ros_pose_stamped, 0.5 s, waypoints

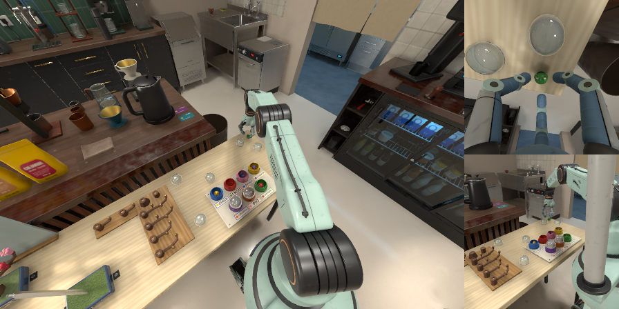R 602 -320 41, 0 -1 -100, 98 -21 0, 42, tips 0 -29 147, 26 15 147, -25 14 147. Base. Camera 35 169 754, 52 -34 -78, -54 -84 0
pose: {position: {x: 0.6017, y: -0.3198, z: 0.0412}, orientation: {x: 0.777, y: 0.630, z: -0.004, w: 0.003}}
gripper: {position: 0.0422}
thumb: {thumb_x: 0.0000, thumb_y: -0.0287, thumb_z: 0.1467}
index: {index_x: 0.0257, index_y: 0.0145, index_z: 0.1466}
middle: {middle_x: -0.0252, middle_y: 0.0145, middle_z: 0.1467}
base: {forward: 0.0000, left: 0.0000, turn_left: 0.000}

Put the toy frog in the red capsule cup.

pose: {position: {x: 0.6016, y: -0.3198, z: 0.0226}, orientation: {x: 0.777, y: 0.629, z: -0.004, w: 0.003}}
gripper: {position: 0.0237}
thumb: {thumb_x: 0.0000, thumb_y: -0.0189, thumb_z: 0.1467}
index: {index_x: 0.0183, index_y: 0.0110, index_z: 0.1466}
middle: {middle_x: -0.0161, middle_y: 0.0091, middle_z: 0.1468}
base: {forward: -0.0001, left: 0.0000, turn_left: 0.000}
